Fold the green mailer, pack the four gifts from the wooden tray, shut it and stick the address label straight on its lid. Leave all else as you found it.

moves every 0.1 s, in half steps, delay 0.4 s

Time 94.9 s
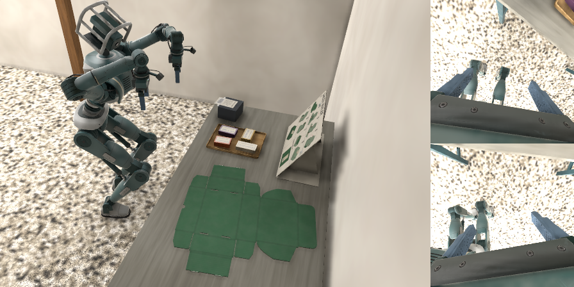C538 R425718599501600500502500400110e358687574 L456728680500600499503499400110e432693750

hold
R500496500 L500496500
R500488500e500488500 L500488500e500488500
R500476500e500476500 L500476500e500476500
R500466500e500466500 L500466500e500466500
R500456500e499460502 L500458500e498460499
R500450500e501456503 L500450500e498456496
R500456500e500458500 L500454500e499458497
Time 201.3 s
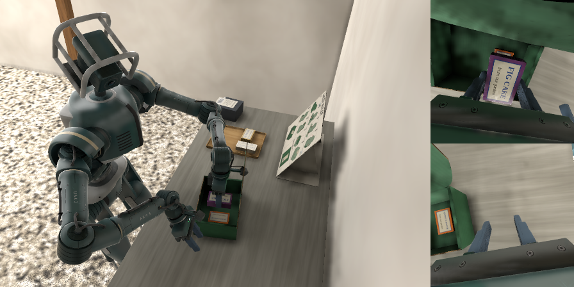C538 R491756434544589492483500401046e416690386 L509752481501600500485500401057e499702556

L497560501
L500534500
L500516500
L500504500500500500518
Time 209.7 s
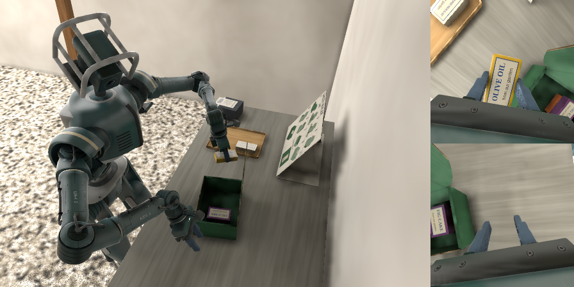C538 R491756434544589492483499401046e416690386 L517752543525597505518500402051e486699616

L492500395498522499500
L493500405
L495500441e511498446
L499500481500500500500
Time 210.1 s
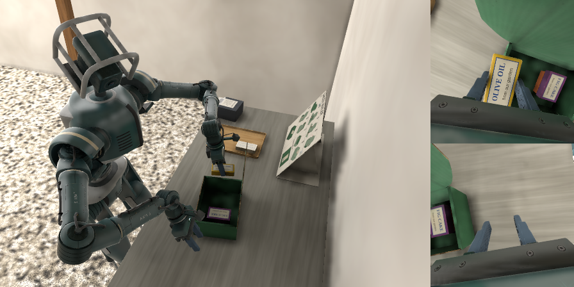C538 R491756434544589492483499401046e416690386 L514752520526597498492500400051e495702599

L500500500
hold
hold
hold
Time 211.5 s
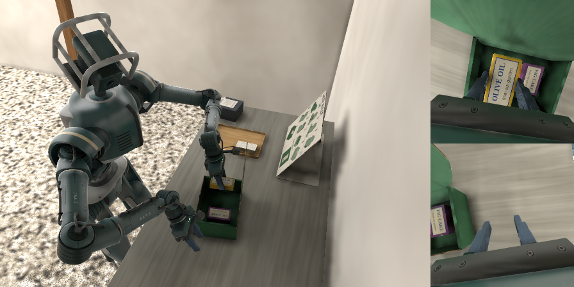C538 R491756434544589492483500401046e416690386 L513754504526596496486500401051e499704582

L500552500
L500530500500502500500
L500514500
L500504500500500500518
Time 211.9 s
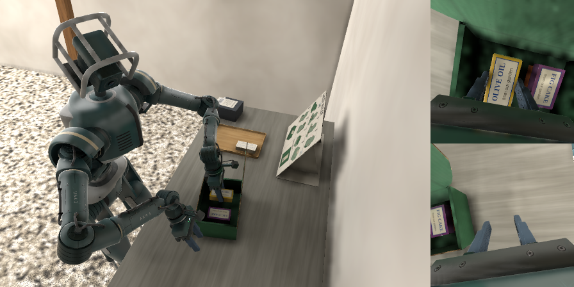C538 R491756434544589492483499401046e416690386 L513772504526597496486500401051e496712582

hold
hold
hold
hold
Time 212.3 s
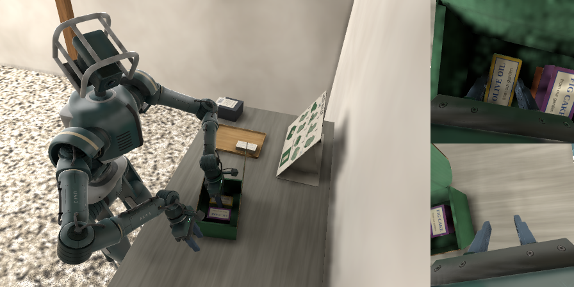C538 R491756434544589492483499401046e416690386 L513780504526596496485500401051e495715581

hold
L495454501
L491408504501500503500
L493394512501504505500
L500404528500506507497e511452529
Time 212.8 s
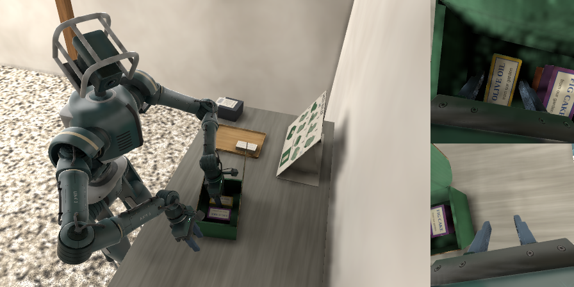C538 R491756434544589492483499401046e416690386 L513780504526596496485500401069e495715581

L515432557502506508500e502456557
L528464586502504508500e488470576
L534490599502504508500e476480588
L536506600502506508500
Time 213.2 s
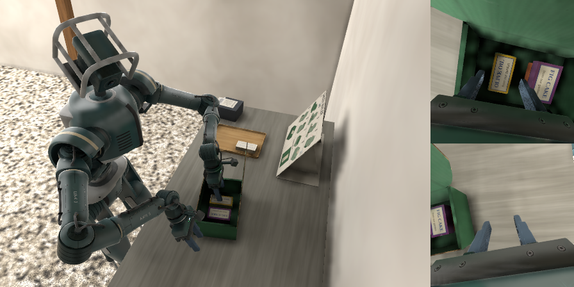C538 R491756434544589492483500401046e416690386 L512764506524597496484500401069e497709583

L539514599502506508500
L541514600503506506500
L540514602503506506500
L538514601502506508500
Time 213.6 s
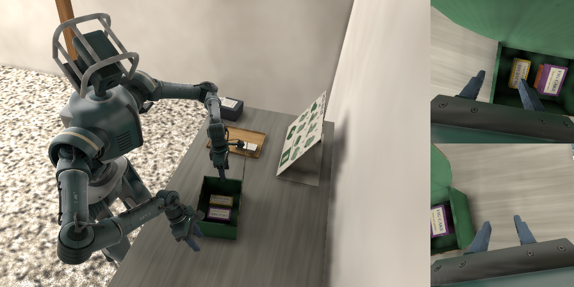C538 R491756435545589492483500401046e416690386 L517755522518598496480500402066e495702599

L541512600504506509500
L539512599503506506500
L538514601503504506500e474488533
L538514601503504506500e481486524
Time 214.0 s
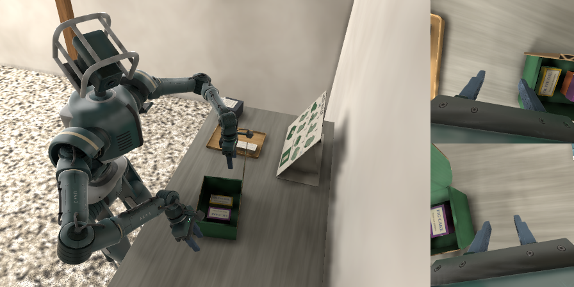C538 R491756434544589492483500401046e416690386 L525758544512599497475500403066e487700615

L541512600503506506500
L540512602503506506500
L540514602501504505500
L534512592
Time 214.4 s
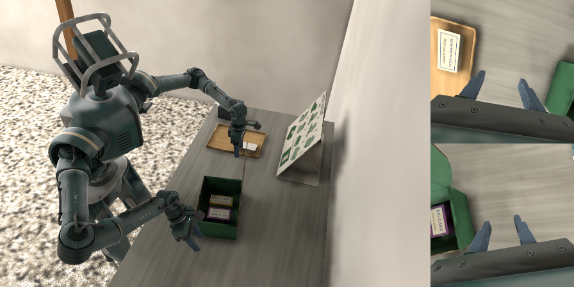C538 R491756434544589492483500401046e416690386 L534761567506600498471500404066e480698624

L521506559502500501500
hold
hold
hold
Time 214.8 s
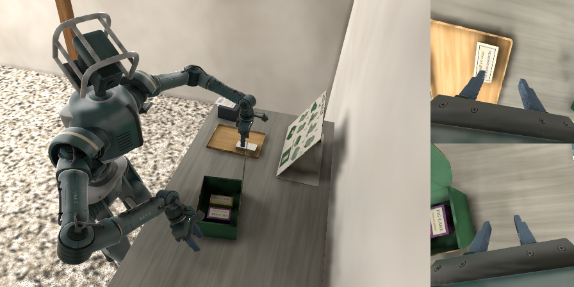C538 R491756434544589492483500401046e416690386 L543764589500600499467499406066e478697627

hold
hold
hold
hold
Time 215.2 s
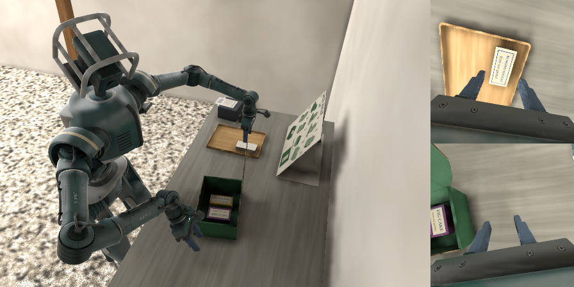C538 R491756434544589492483500401046e416690386 L545764596500600499467499406066e477697627

hold
L500544500
L500582500
L499578502
L500552500
L498526499
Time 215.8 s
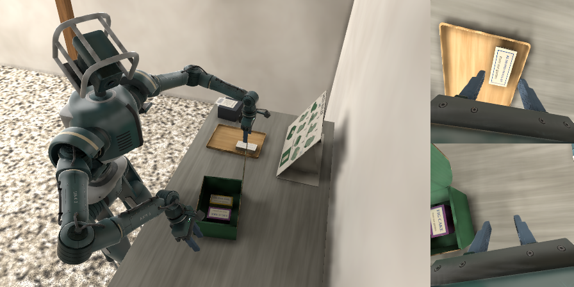C538 R491756434544589492483500401046e416690386 L545765596500600499467500405066e477697627

hold
L499500502
hold
hold
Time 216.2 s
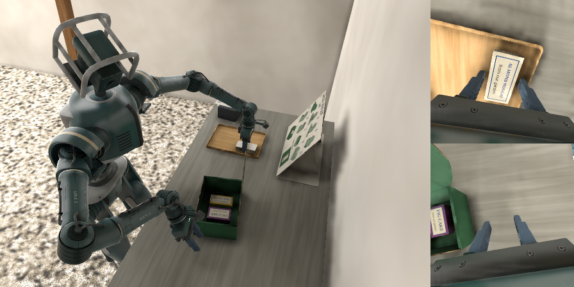C538 R491756434544589492483499401046e416690386 L545780596500600499467499405066e478702624

L501500498500500500460
L500500500500500500460
L500500500500500500460
L500500500500500500460
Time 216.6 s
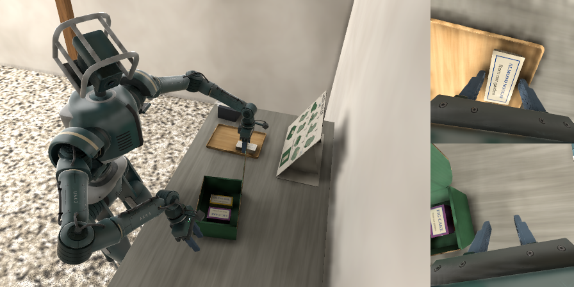C538 R491756434544589492483499401046e416690386 L545781596500600500467500405066e478703624

L500500500500500500490
L500500500500500500490
L500500500500500500490
hold
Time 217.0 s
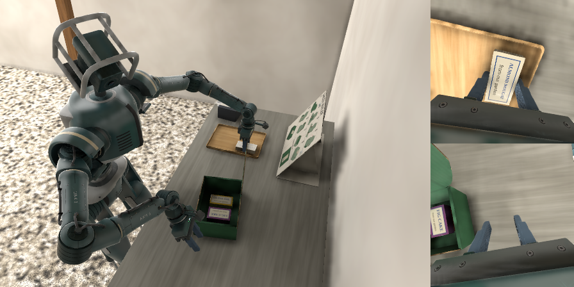C538 R491756434544589492483499401046e416690386 L545781596500600500467500405050e478703624

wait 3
L501456498e499474509
L499414495
L484404472500498500500
L471422446500494500500
L462448427500494500500
L455468415499494502500
L452478409499494502500
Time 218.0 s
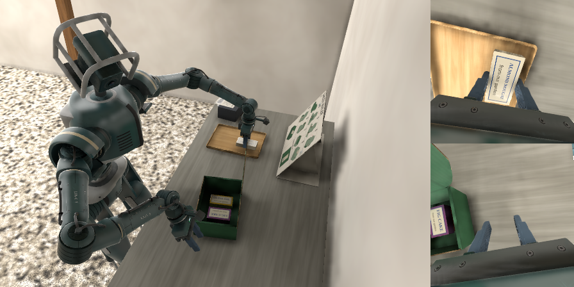C538 R491756434544589492483499401046e416690386 L545771596500600500467500405049e478698626

L452482409499494502500
L452484409499494502500
L452484409499494502500e525500473
L452482409500494500500e528502468
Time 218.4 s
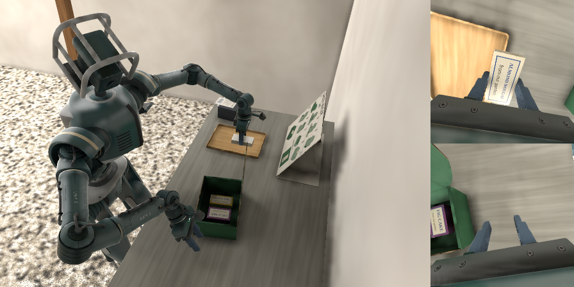C538 R491756434544589492483499401046e416690386 L537759581501600500471500404049e477695627

L454484408500496500500e533502459
L460486407499496502500
L466490404499494502500
L474494401498494499500
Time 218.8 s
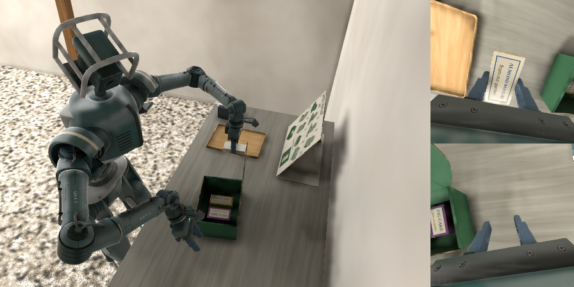C538 R491756434544589492483499401046e416690386 L526755561500600500476500403049e482696622

L481496398498494499500
L486498397500494500500
L490502394500494500500
L492502395e524502408
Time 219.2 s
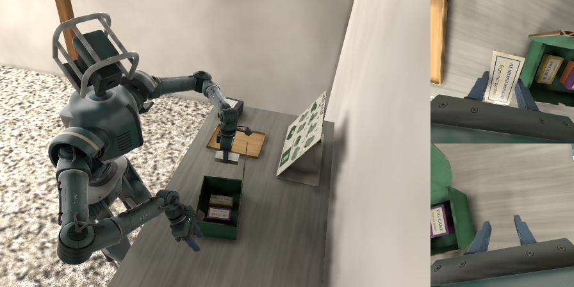C538 R491756434544589492483499401046e416690386 L517752540500600500480500402049e490698611

L491502404
L495500441
hold
hold
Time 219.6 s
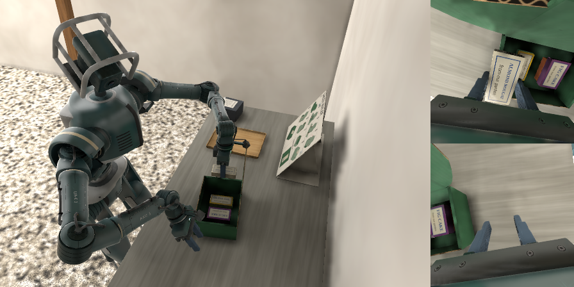C538 R491756434544589492483499401046e416690386 L514752517500600500485500401049e498700591

hold
hold
hold
L500538500
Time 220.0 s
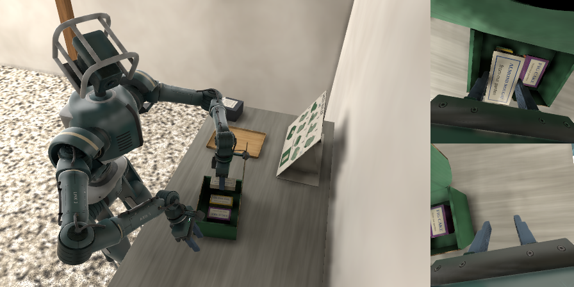C538 R491756434544589492483500401046e416690386 L513752504501600500485500401049e500700578

L500576500
L497590501
L500582500
L500560500
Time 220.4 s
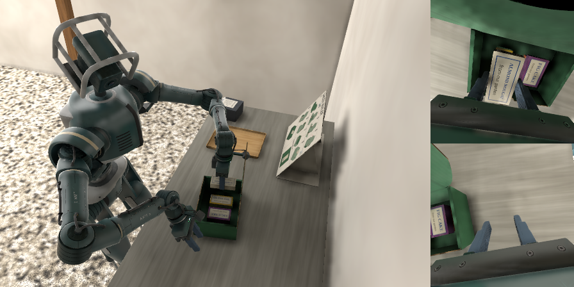C538 R491756434544589492483500401046e416690386 L513752504501600500485500401049e500700579

L500536500
L499516502e500500500
L497504501500500500518
hold
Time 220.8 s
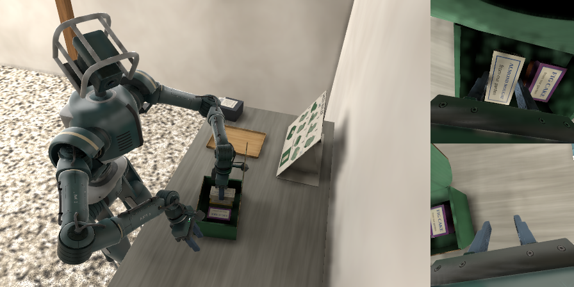C538 R491756434544589492483499401046e416690386 L513770504500600500485500401049e498709578

L500500500
hold
hold
hold
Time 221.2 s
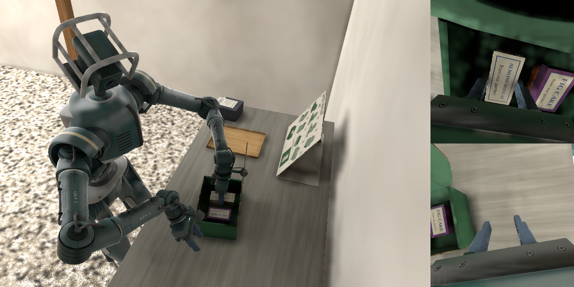C538 R491756434544589492483499401046e416690386 L512775504501600500485500401051e497710578

L496458500
L490414501
L487398502
L487410502
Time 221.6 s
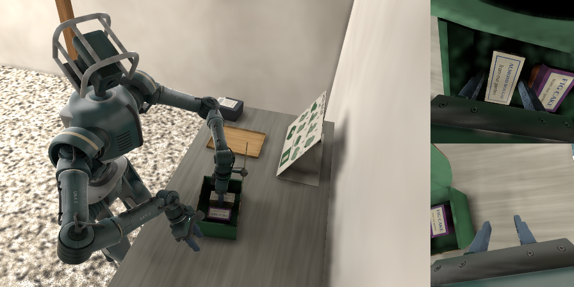C538 R491756434544589492483499401046e416690386 L512775504500600500485500401067e497710578

L493446500
L496480500
hold
hold
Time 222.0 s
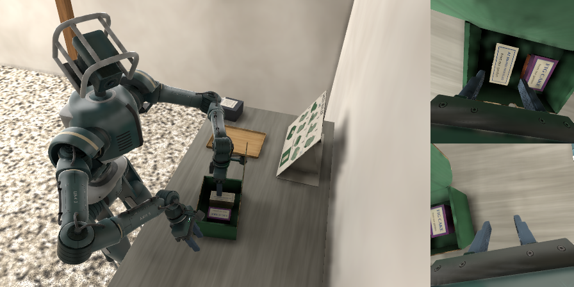C538 R491756434544589492483500401046e416690386 L510757505501600500485500401067e499705580

L500502500 B499501501
B491503508
B477508521
B464512533
B457514539
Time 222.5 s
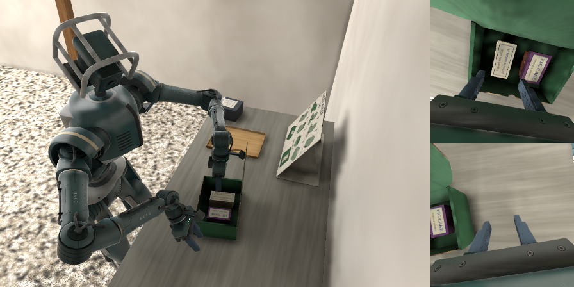C538 R491756434544589492483500401046e416690386 L509752505501600500485500401067e500702580

B461513536
B471510526
B487504512
hold
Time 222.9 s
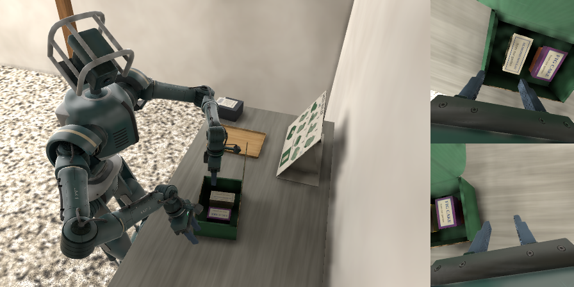C538 R488756445545589495489500401046e415690393 L502753516500600500491500400067e488702591

hold
hold
hold
hold
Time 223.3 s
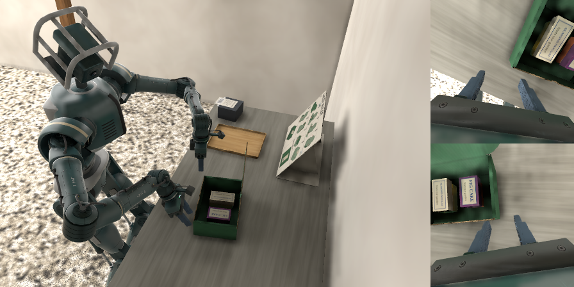C538 R482755461545589498497499400046e414690402 L490752533501600500499500400067e471702606

hold
R516474489501492498494 L518480506498506499473
R529448478501480498500 L535458511495516497500
R533440475504464498500 L540450514489534491500
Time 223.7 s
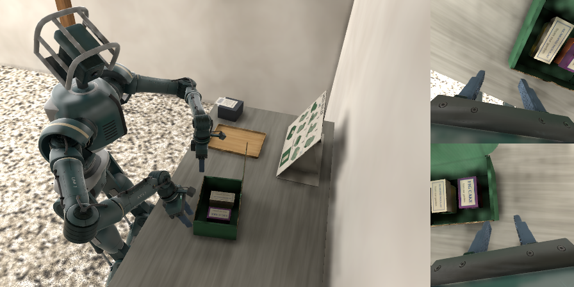C538 R483756460545589498496499400046e415690402 L491753532501600500499500400067e471702605

R534440474505452496500 L539452513483548485500
R534438474505446496500 L539452513481556484500
R534438474505444496500 L541450513481558484500
R534442474505444496500 L541452513482556487500
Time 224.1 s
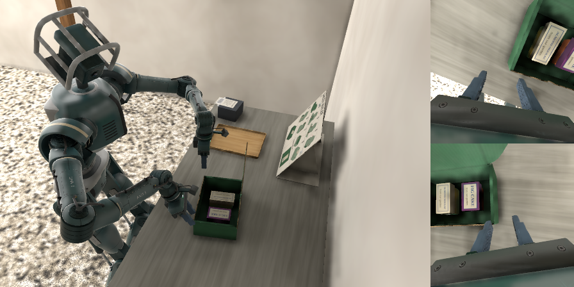C538 R486750457546589502504500400040e412687401 L495748533501600498493498400056e472699606

R534442474503442495500 L541452513482556487500
R538444476503444495500 L540454512481556484500
R540446475505444496500 L541454513481556484500
R547454475505444496500e561490527 L545456515481556484500
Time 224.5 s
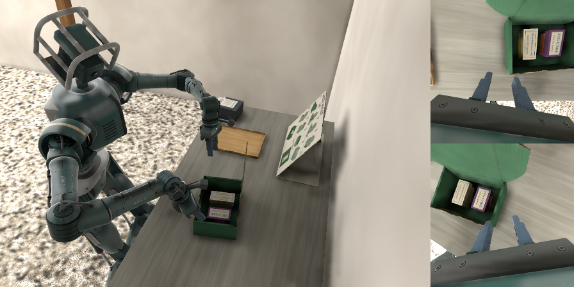C538 R493737452543587523541503409040e406684398 L504737536508598482453488412040e469696614

R556466475503444495500e579488539 L547460511481556484500
R559484479503448495500 L547470507485552486500
R557502482502454497500 L546480504487546487500
R550512486500464496500 L543488502487540487500
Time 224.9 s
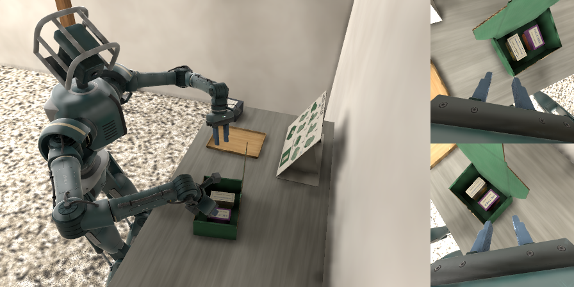C538 R502724446531585543576505435040e412683401 L512727539507593465420484442040e468694619

R543512490499478497500 L538498499487534490500
R537514492498488499500 L532504498491530492500
R538516490498490499500 L532506498492530490500
R527512493498494499500 L539510497492526493500
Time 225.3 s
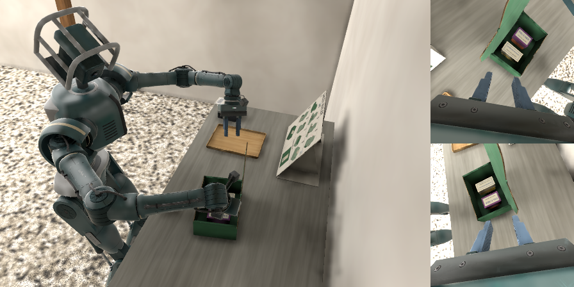C538 R514720441514582555595505470040e431682412 L523720541499588452403488479040e469694616

L551516495494518494500
R502500497500500500500 L542516495496512495500
L521508496
hold
